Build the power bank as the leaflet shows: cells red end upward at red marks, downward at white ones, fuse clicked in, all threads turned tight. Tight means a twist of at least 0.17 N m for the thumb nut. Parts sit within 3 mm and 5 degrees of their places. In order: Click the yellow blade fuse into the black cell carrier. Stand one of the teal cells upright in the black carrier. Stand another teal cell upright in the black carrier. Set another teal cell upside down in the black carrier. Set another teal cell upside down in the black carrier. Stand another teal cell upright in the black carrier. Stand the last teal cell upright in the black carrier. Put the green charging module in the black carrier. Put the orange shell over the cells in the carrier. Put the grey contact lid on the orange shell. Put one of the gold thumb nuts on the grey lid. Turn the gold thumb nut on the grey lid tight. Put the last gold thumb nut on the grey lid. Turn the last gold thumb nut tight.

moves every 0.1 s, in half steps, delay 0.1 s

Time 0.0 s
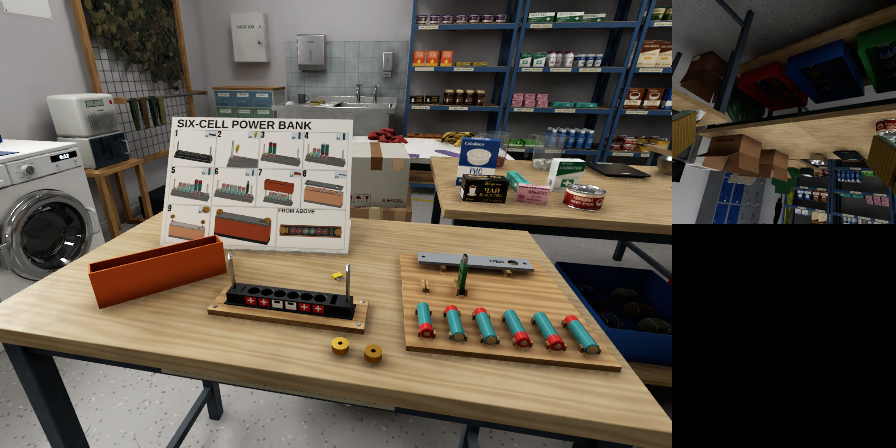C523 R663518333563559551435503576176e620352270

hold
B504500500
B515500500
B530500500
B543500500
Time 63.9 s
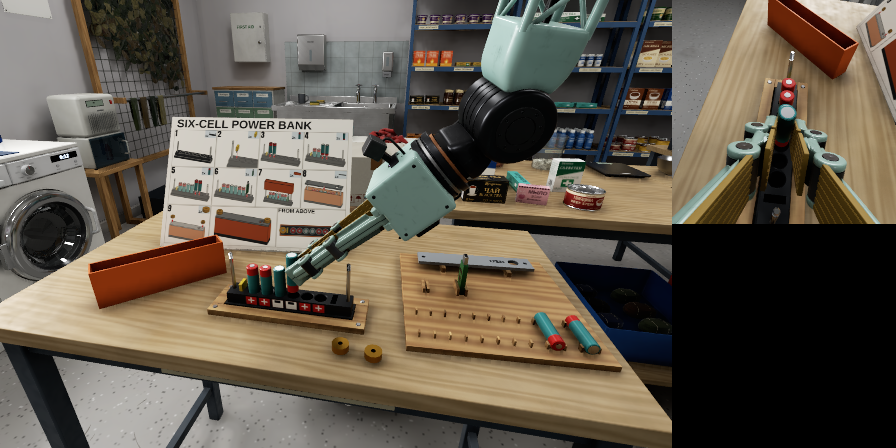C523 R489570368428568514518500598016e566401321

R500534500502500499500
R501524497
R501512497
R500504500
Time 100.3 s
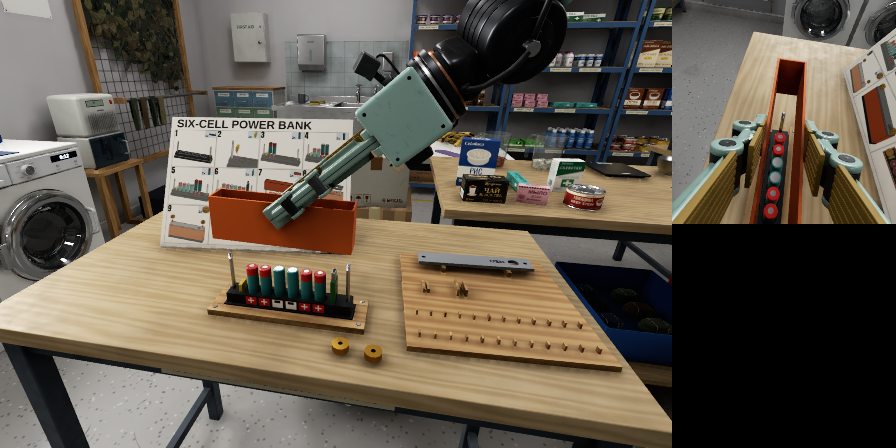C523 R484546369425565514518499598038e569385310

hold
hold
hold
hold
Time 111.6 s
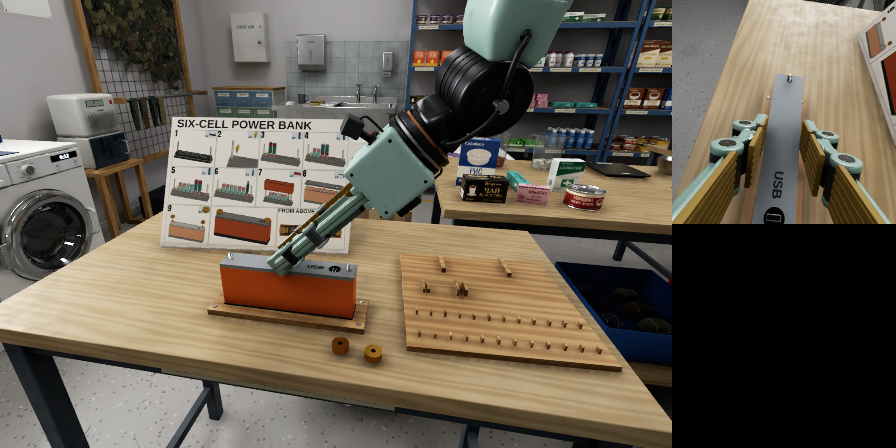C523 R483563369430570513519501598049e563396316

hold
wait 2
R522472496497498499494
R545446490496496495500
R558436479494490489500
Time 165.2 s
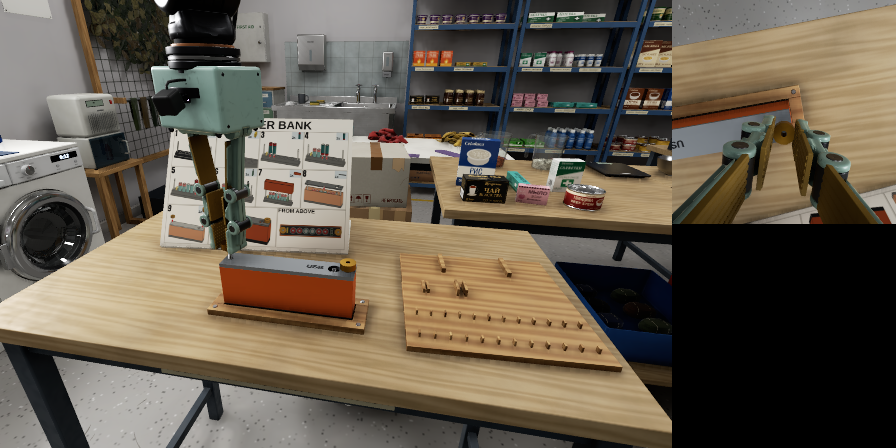C523 R459558374500600500409500541022e526410301

R500500500500422500500
R500500500500420500500
R500500500500420500500
R500500500500428500500
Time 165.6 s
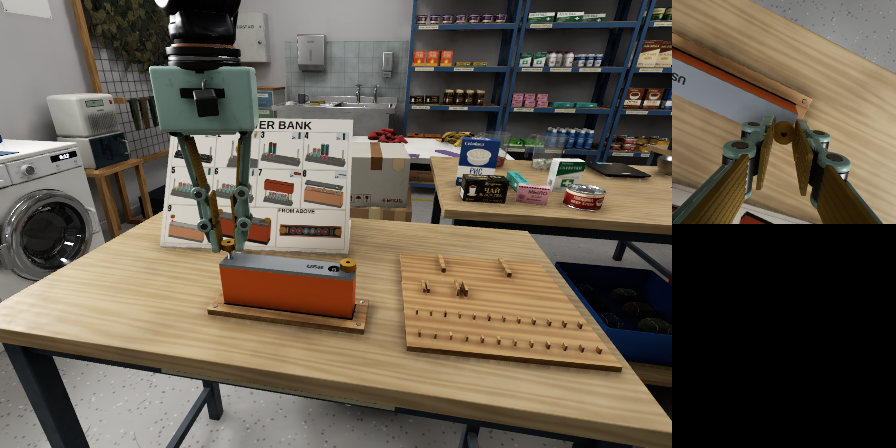C523 R458558374500600500404500473022e526410301

R500500500500456500500
hold
R500498500500498500500
R500500500
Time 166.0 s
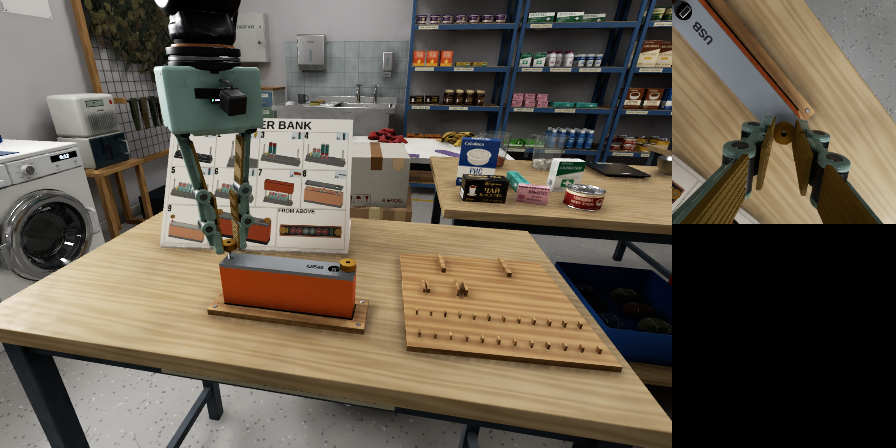C523 R458558374500600500415500448022e526410301

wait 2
R500502500
R500506500
R500510500
R499512498
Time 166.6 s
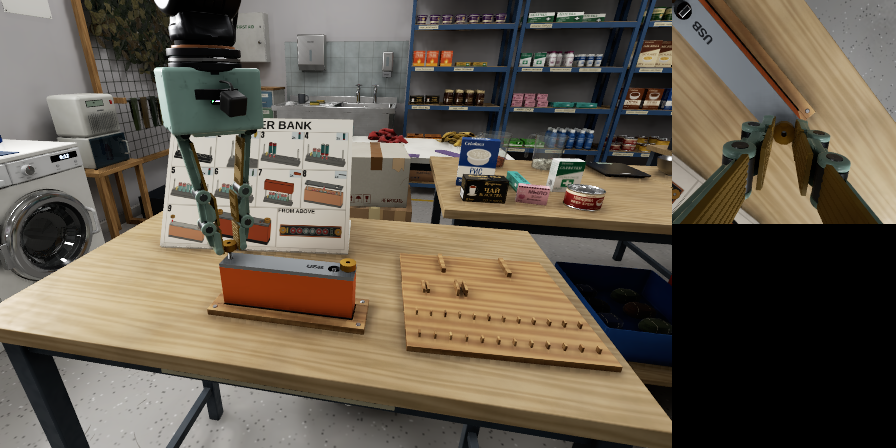C523 R458558374500600500415500448022e526410301

R500512500
R500510500
hold
hold
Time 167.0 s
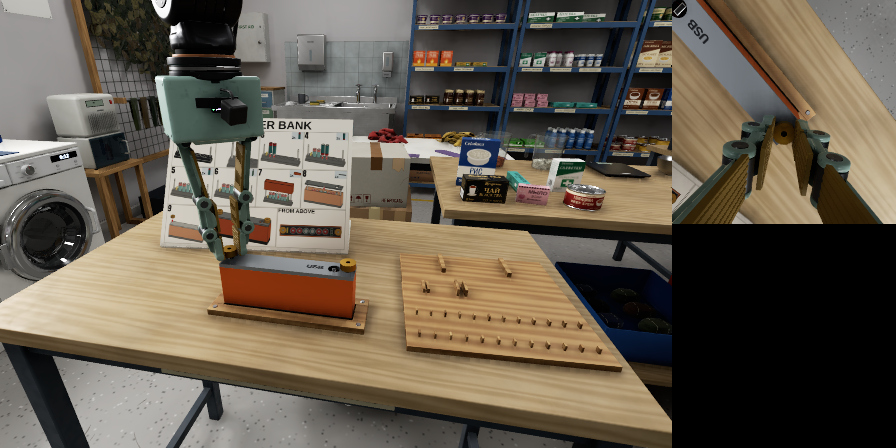C523 R458561374500600500415500448022e525411301

R500504500500532500500
R500504500500566500500
R500504500500578500500
R500504500500580500500
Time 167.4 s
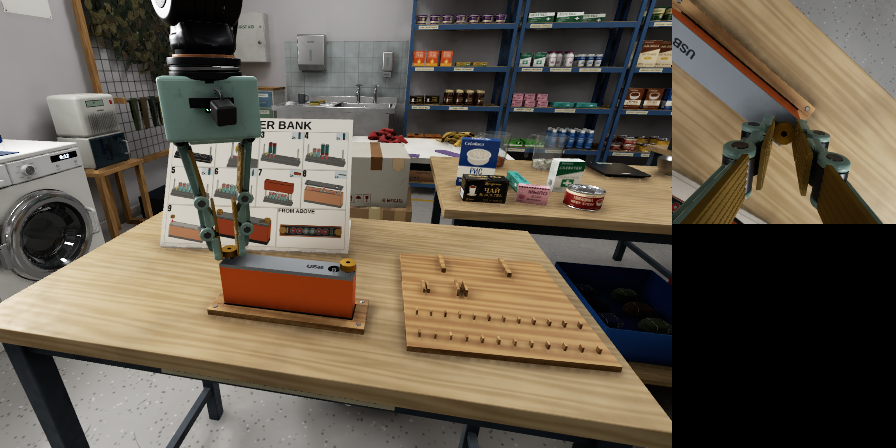C523 R458561374500600500405500470022e525411301

R500504500500580500500
R500504500500580500500
R500504500500578500500
R500504500500578500500
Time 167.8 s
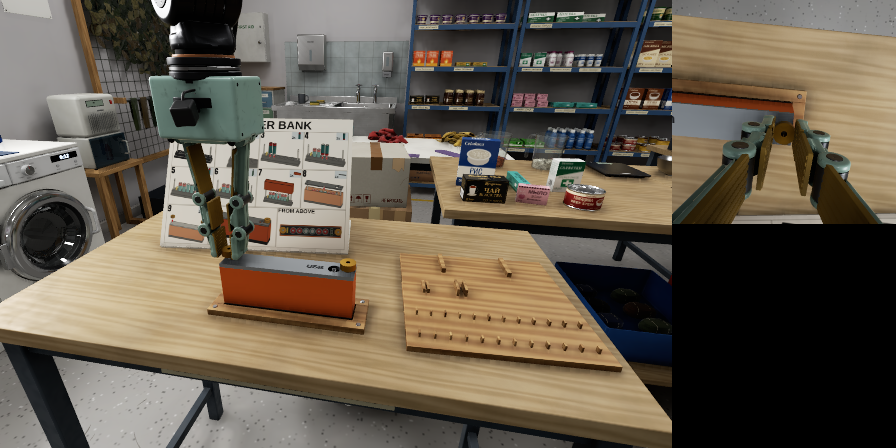C523 R458561374500600500405500530022e525411301

R500504500500578500500
R500504500500580500500
R500504500500580500500
R500504500500578500500
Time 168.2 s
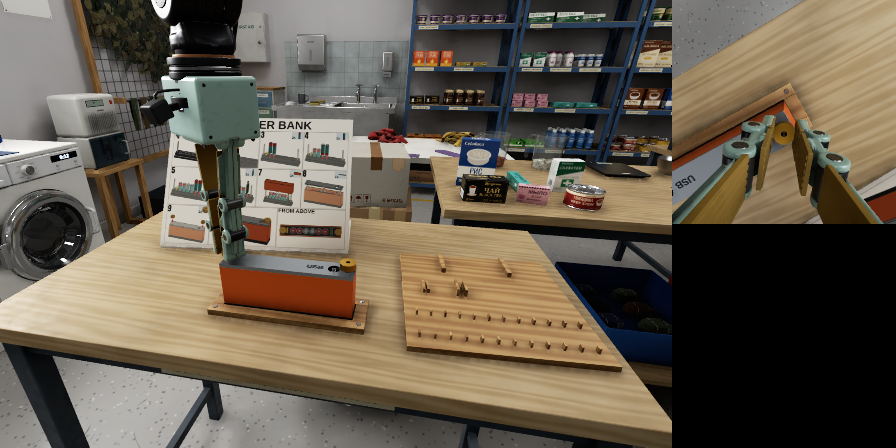C523 R458561374500600500445500583022e525411301

R500504500500578500500
R500504500500580500500
R500504500500580500500
R500504500500578500500
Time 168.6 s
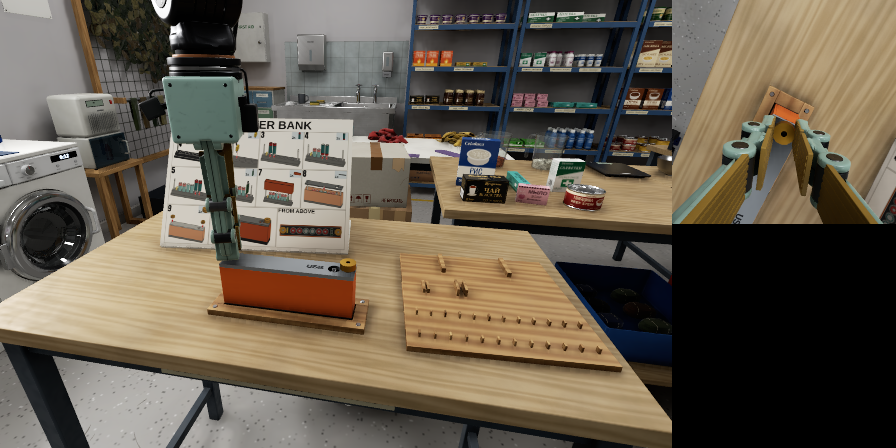C523 R458561374500600500502500600022e525411301

R500504500500578500500
R500504500500580500500
R500504500500580500500
R500504500500580500500
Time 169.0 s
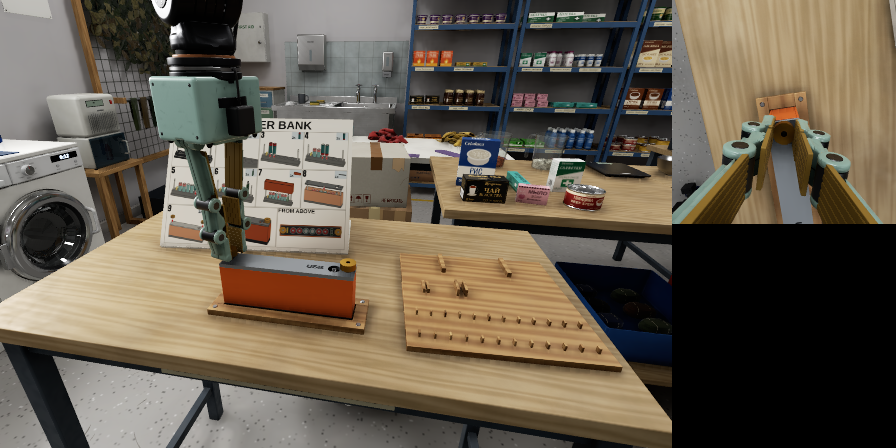C523 R458561374500600500552500585022e525411301

R500504500500578500500
R500504500500578500500
R500504500500580500500
R500504500500580500500
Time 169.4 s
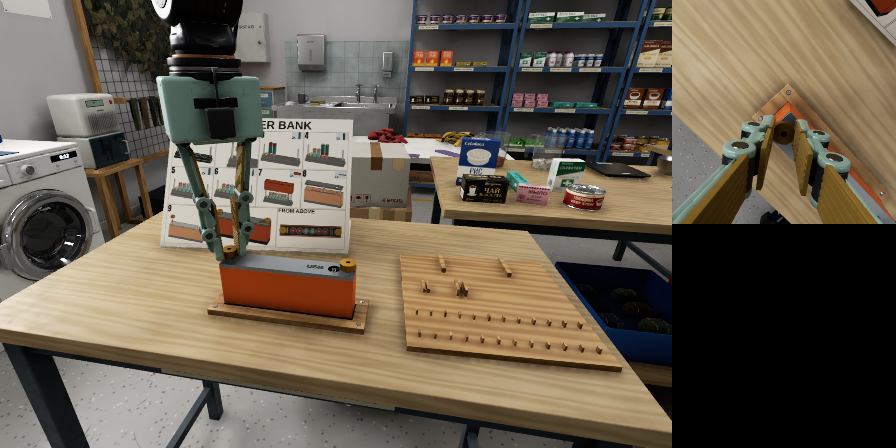C523 R458561374500600500591500541022e525411301

R500504500500578500500
R500504500500578500500
R500504500500580500500
R500504500500580500500
